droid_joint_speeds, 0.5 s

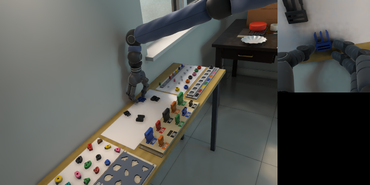R joints 68 34 -83 51 -69 -12 29, 953 -414 24, 8 0 -100, 27 96 2, 39, tips 0 -32 176, 15 30 178, -15 30 178. Torso joints 869. Base. Camera 304 387 691, 53 -66 -53, -83 -54 -16

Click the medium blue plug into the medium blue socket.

[0.00, -0.01, 0.00, -0.02, 0.00, 0.00, -0.01, 0.80, 0.000, 0.009, -0.001, 0.000, -0.009, 0.000, 0.000, -0.011, 0.000, 0.000, 0.000, 0.000, 0.000]
